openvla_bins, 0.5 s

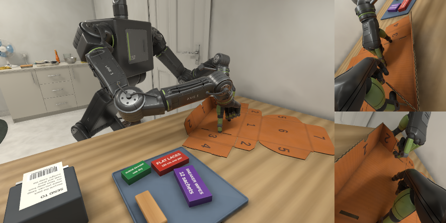R 240 52 751, 11 93 34, 56 -34 75, 76, tips 15 -17 121, 15 104 124, 6 44 74, -10 40 66, -21 39 60. L 257 -30 872, 3 92 38, 1 -38 92, 26, tips 16 -18 107, 17 -75 108, 6 -44 74, -10 -40 66, -22 -39 60. Base. Camera 349, -3 -93 -38

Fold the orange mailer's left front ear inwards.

128 128 128 128 128 128 161 128 128 128 128 128 128 128 128 128 128 128 128 128 128 128 88 133 124 130 175 147 68 128 128 128 128 128 128 128 128 128 128 128 128 128 128 128 128 128 128
